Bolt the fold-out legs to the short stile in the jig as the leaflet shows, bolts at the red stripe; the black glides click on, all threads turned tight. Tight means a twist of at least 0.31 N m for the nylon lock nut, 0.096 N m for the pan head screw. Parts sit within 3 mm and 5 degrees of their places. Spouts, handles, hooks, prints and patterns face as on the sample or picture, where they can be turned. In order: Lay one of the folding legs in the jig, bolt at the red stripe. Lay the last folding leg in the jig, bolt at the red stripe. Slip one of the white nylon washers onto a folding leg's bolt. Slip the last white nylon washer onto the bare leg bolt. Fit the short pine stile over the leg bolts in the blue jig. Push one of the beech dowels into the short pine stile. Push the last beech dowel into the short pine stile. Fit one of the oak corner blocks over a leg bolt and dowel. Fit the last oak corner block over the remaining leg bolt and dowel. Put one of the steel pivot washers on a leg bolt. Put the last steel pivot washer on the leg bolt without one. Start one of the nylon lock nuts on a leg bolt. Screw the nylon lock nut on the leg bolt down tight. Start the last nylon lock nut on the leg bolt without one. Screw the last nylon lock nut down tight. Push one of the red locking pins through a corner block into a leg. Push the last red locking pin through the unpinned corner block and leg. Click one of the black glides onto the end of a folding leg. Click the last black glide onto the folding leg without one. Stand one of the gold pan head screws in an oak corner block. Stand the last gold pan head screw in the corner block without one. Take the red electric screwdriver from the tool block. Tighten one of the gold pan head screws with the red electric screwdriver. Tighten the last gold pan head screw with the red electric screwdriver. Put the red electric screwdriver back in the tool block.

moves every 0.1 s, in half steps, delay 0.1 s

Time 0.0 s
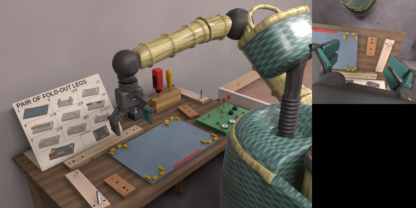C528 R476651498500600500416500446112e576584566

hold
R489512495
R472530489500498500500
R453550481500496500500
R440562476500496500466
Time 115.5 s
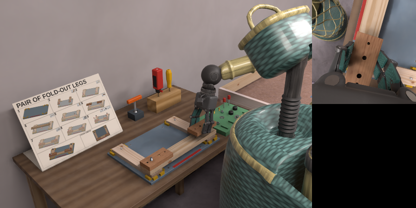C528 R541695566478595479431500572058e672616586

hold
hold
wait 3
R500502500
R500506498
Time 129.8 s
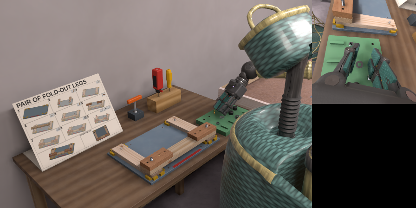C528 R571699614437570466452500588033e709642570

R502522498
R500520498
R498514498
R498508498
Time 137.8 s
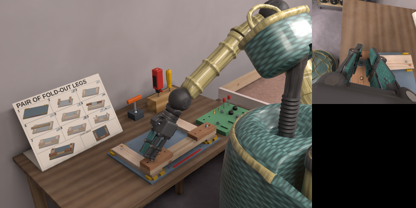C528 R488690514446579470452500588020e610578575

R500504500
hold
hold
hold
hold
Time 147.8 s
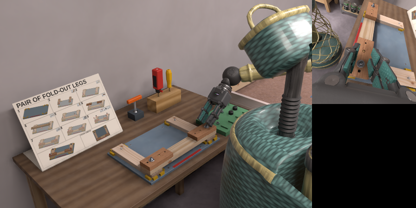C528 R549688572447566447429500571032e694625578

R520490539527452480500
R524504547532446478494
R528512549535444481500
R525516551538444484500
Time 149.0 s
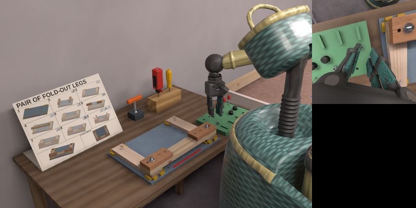C528 R563697601501600495406500467026e678613582

R503520507508490502500
hold
hold
hold
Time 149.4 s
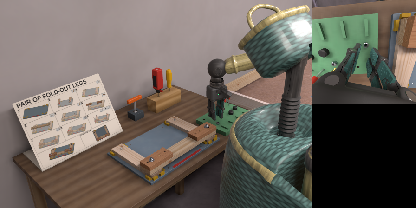C528 R563700603500600500408500461026e679614582

R500514498500504500500
R502526498500508502500
R502528498
R500520500500504500500
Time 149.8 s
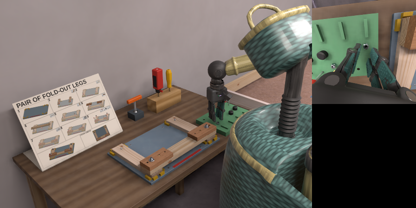C528 R564704603499600500407500464026e679615583

R498514500
R498508500
hold
hold
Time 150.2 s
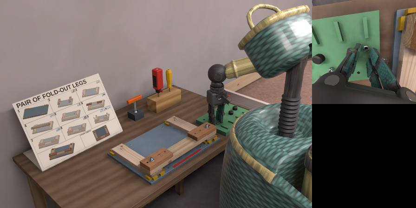C528 R564706603500600500406500465026e679616583

R500500498500500500481
hold
hold
hold
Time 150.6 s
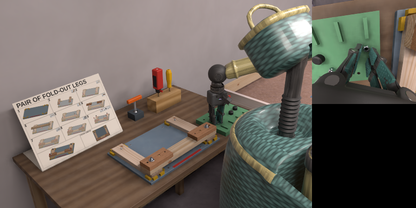C528 R564707602500600500406500465014e679616583

hold
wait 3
R500488500
R498474498500498500500
R491458488500488500500
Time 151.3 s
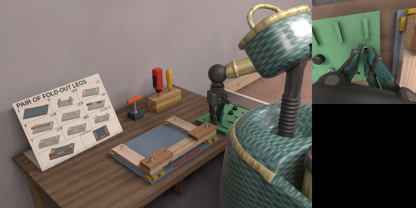C528 R564705603500600500406500465014e679615583

R479450477500478500500
R466446461500470500500
R458450449500466498500
R452456442500464498500
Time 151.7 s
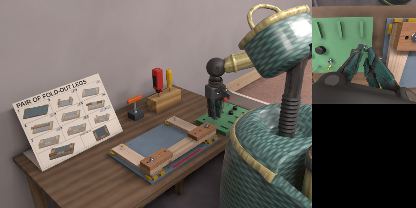C528 R559695597500600500414500449014e675610582

R450460441500464500500
R450470441498464500500
R455480445498468500500
R466498459500478500500
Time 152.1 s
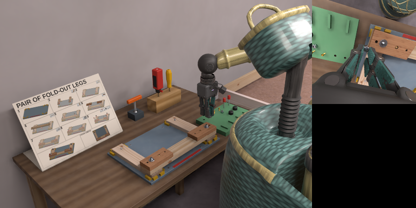C528 R548687584500600500430501428014e665604584

R479512475500488500500
R491512488
hold
R500500500500500502500
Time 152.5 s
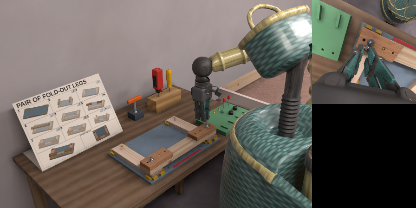C528 R544689579501600500436501423014e662603585

R500500500
R500500498
R502500484
R504500472502500502500
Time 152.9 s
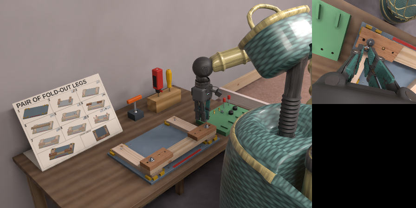C528 R545689579500600500436500423014e662603584

R503504478
R502510492
R498516500
R498516502
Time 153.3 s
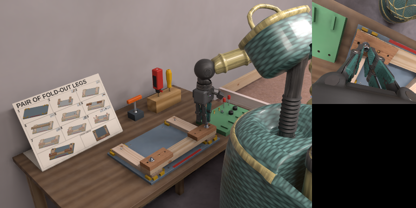C528 R545690575499600501437500423014e663604585

hold
hold
R503504503500536500500
R508504508500572500500
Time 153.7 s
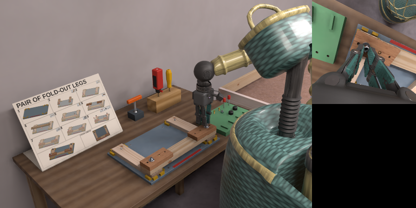C528 R545692576499600500434500425014e663604584

R511504507500588500500
R513504505500590500500
R514504503500590498500
R514504501500590498500
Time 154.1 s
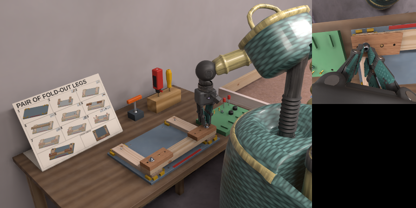C528 R548692577499600501403499478014e664600582

R515504499500592498500
R513504497500592498500e504488493
R513504495500592498500e504486491
R512504492500590500500
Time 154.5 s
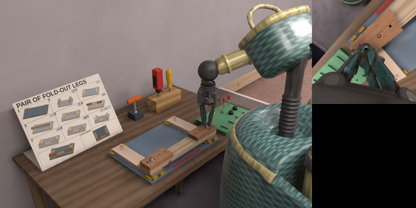C528 R551692577500600501410500543014e666597580

R510504490500590498500
R509506488500592498500
R507506487498592498500
R505506487498590500500
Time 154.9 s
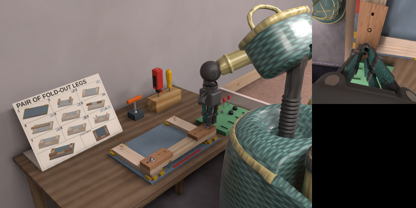C528 R553692575500600501455499589014e666591577

R503506486498590500500
R501506486500590498500
R497506485498590498500
R495506487498592498500e478470489
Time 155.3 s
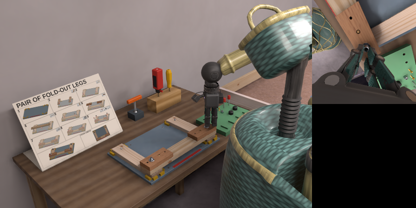C528 R553692572501600501518499598014e663584574

R493506486498592500500
R492506488498590500500
R490506490498590498500
R488506491498592498500
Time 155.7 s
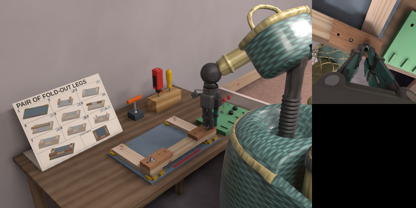C528 R552692569500600500575500566014e657577570

R487506493498592500500
R487506495498592500500
R486506499498590500500
R485506501500590500500
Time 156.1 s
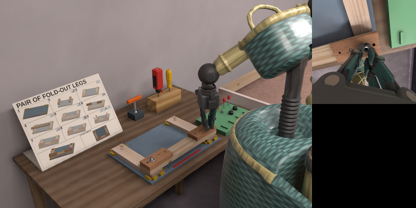C528 R549692568500600499600500506014e649567565

R487506503500590500500
R487506505500592500500
R488506508500592500500
R490506508500584500500
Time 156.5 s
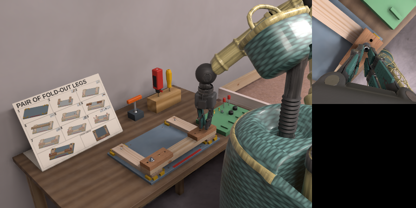C528 R546692569500600499583500444014e640558557

R495506505500554500500e471480483
R498506502500522500500
hold
hold
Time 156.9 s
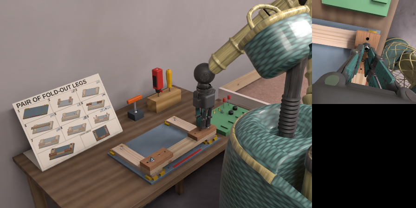C528 R545692570499600500561500420014e636555555

R507506495500454500510
R514506493500408500506
R517504498498388500500
R516500500500386500500
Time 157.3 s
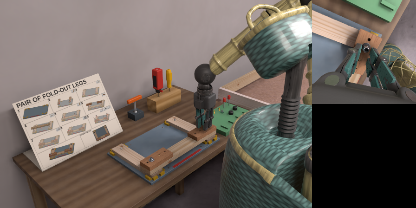C528 R547693569500600500588500453020e645563562

R512498501500388500500
R512500503500388500500
R508500508500390500500
R508500510500392500500
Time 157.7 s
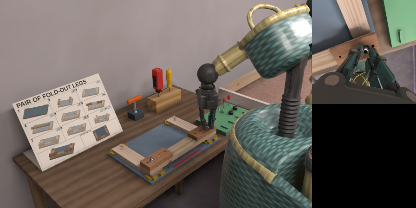C528 R550692570501600500594500534020e655575570

R504500509500392500500
R500500508500392500500
R498500508500394500500
R497500505500394500500
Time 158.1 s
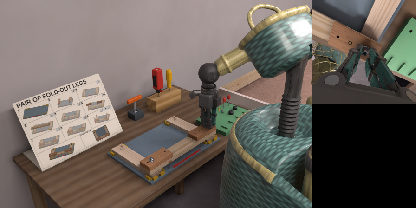C528 R550692572501600500541500591020e660585575

R497500505500392500500
R495500505500392500500
R493500503500394500500
R494500499500394500500
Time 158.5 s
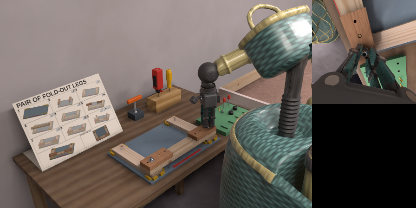C528 R550692573500600500464500593020e662592579

R495500497500392500500
R497500497500392500500
R498500498500392500500
R498500500500394500500
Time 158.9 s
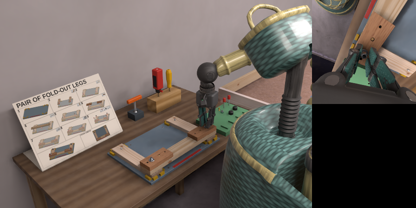C528 R549692573500600501408500539020e664598581

R498500500498394500500
R500500500498392500500
R500500500500404500500
R500500498502444500500
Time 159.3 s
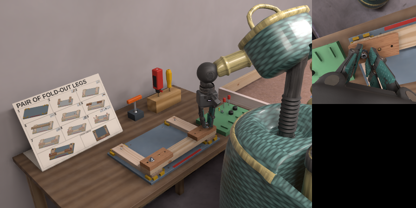C528 R549692573500600500407500463020e665603583

R498500498
hold
hold
R500500500500544500480
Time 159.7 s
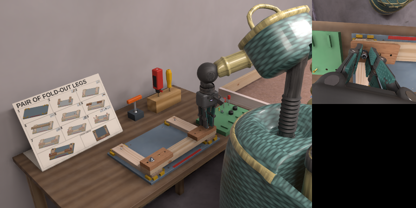C528 R549692573500600501414500449020e665603584

R500498500500586500500
R498498500500602500500
R498498500500604500500e494480492
R498498500500606500500
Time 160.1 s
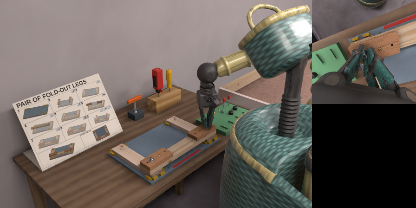C528 R549693573500600501400500506010e664599582

R500498500500606500500
R500498500500606500500
R500498500500604500500
R500498500500606500500
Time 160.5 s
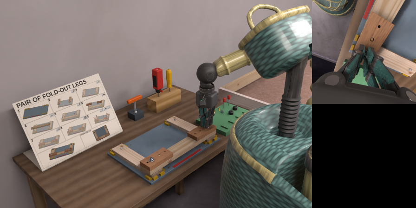C528 R549693573501600500433500574009e662593580

R500498500502608500500
R498498500502610500500
R498498500500610500500e489468485
R500498500500610500500
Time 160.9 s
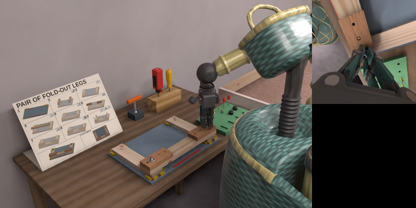C528 R549693573501600500506500600009e659586576

R500498500502612500500
R498498500502612500500
R498498500500610500500
R500498500500610500500
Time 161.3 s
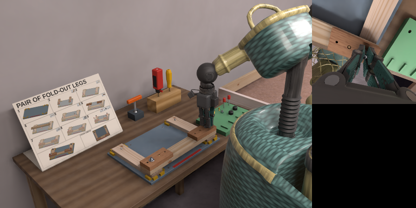C528 R549693573500600500577500564009e655577571

R500498500500610500500
R500498500500610500500
R498498500500610498500
R498498500500610498500e460448460
